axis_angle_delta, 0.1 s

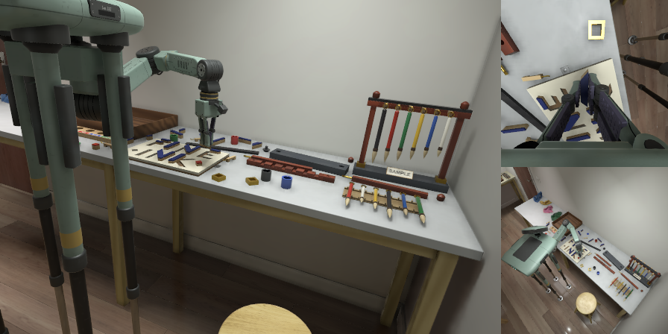R 355 -337 916, 0 0 -100, -82 58 0, 12. Base. Camera -710 -598 1243, 93 8 -36, 12 -99 8

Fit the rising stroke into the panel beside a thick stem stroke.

position: 0.9 1.4 0.0; rotation: 0.02 0.01 1.00 9.7; gripper: 0.0
base: 0.0 0.0 0.0
